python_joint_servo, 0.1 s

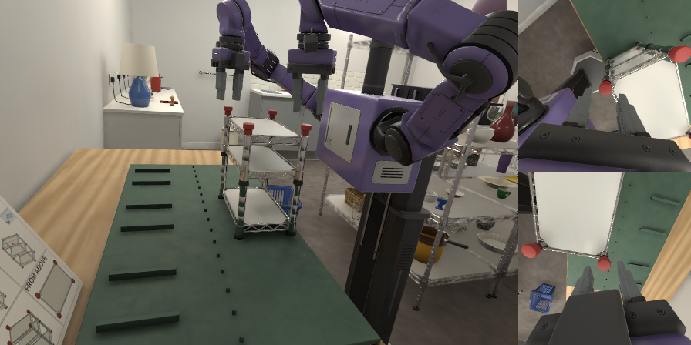R joints 119 21 94 83 -13 -135 0, 465 -43 325, 0 0 -100, 89 46 0, 42. L joints 155 55 68 120 8 -128 -14, 307 183 334, -9 -3 -100, 83 -55 -5, 42. Torso joints 672. Base. Camera 557 860 407, -21 -93 -32, -98 19 10
right.servo_j([2.079, 0.373, 1.635, 1.454, -0.235, -2.357, -0.005])
right.gripper.move(0.042)
left.servo_j([2.702, 0.964, 1.195, 2.099, 0.141, -2.231, -0.239])
left.gripper.move(0.042)
torso.move(0.672)
base.move(0.000, 0.000, 0.000)

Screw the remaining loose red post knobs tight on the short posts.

left.servo_j([2.722, 0.973, 1.195, 2.139, 0.081, -2.195, -0.029])
